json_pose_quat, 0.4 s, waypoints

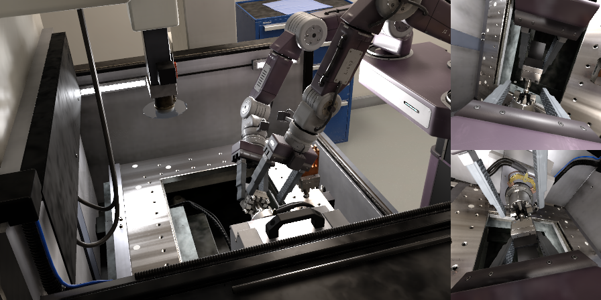R 581 84 1004, 30 79 -54, 87 0 49, 53. L 560 140 1056, 49 -3 -87, -87 0 -49, 75. Camera 843 990 1728, -19 -83 -52, -97 25 -6
{"right": {"position": [0.581, 0.084, 1.004], "rotation": [0.139, -0.537, -0.694, -0.460], "gripper": 0.053}, "left": {"position": [0.560, 0.140, 1.056], "rotation": [0.169, -0.683, 0.685, -0.189], "gripper": 0.075}}

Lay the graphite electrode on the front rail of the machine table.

{"right": {"position": [0.581, 0.069, 1.007], "rotation": [0.140, -0.536, -0.693, -0.462], "gripper": 0.043}, "left": {"position": [0.555, 0.139, 1.068], "rotation": [0.169, -0.683, 0.686, -0.187]}}
